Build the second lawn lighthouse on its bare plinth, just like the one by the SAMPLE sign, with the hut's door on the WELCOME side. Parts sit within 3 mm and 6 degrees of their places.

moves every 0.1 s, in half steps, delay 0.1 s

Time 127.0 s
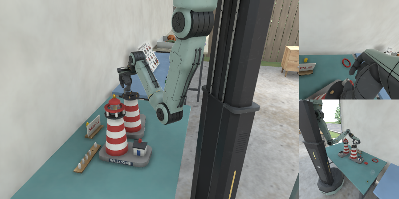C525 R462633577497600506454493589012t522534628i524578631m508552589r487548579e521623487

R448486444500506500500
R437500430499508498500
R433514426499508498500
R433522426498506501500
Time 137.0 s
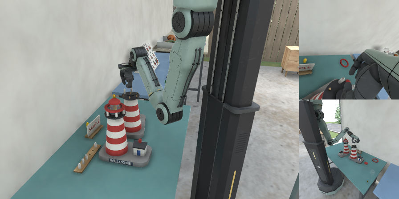C525 R465628575497600507455492589013t522534629i523578631m508553589r487548580e521623486

R427514425
R430526428
R431536430
R434546433
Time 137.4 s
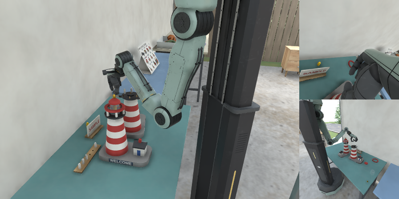C525 R447632556498600506456493590013t522534629i523578631m508553589r487548580e519624480

R436554436
R438556438498502501500
R438554438
R436552436
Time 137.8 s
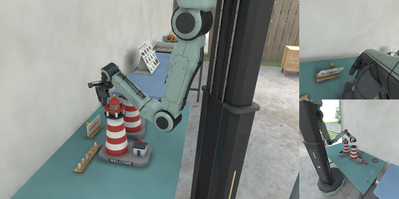C525 R433643542498600506457494590013t522534629i523578631m508553589r487548580e519624475

R439552433
R450556430
R460562427498496501500
R475568427498494501500
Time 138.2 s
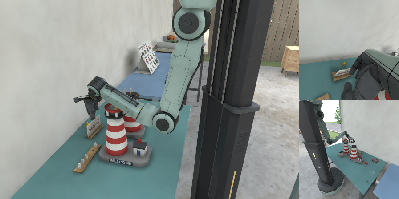C525 R420656527498600506457494590013t522534629i523578631m508553589r487548580e517624472

R487572428498494501500
R495576431498492501500
R502582433498492501500
R504584439498492501500
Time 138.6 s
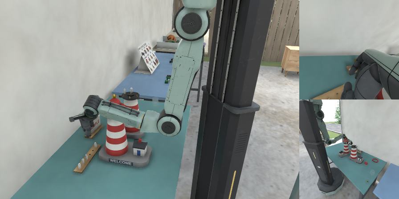C525 R417672511498600506452494588013t522534629i523578631m508553589r487548580e521625468

R506582445498492501500
R506572461497494500500
R505558478
R502532490500498500500
